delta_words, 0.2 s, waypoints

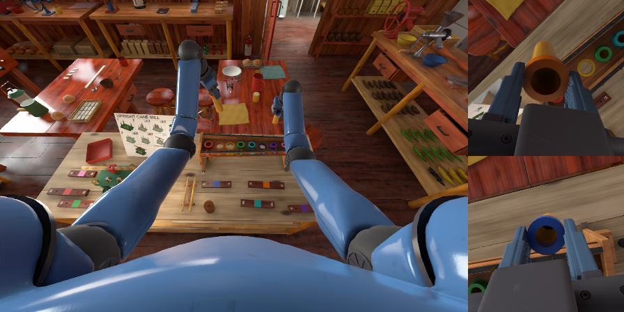R 254 604 683, 4 91 42, 100 -2 -7, 40. L -92 460 648, 24 91 34, 60 14 -79, 47. Base. Head 0 57. Camera 1744, 0 84 54, 100 0 0

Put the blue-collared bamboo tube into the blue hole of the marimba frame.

R right 4 up 1 near 2 tipaway 0 close 10 L right 4 up 2 near 2 tipaway 0 close 10 B502507495
